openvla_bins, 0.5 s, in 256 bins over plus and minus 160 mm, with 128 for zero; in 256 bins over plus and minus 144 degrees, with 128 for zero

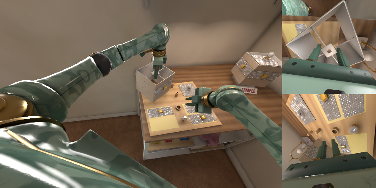R 255 42 551, -24 13 96, -11 98 -16, 18. L 85 -122 604, 0 64 77, 7 -77 64, 50. Base. Camera 571, 0 -63 -77

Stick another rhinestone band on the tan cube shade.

158 147 124 137 131 102 62 128 128 128 128 128 128 93 128 128 128
